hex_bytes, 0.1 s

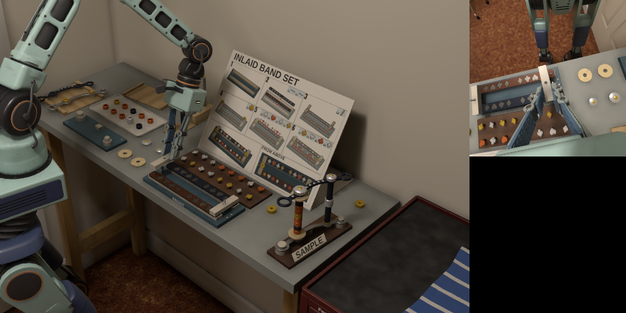R -172 1009 1518, -26 92 -30, -74 1 67, 19. Base. Camera 1093, 0 56 83, 100 0 0

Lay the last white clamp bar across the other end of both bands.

7FA82080A800800800E86800800800
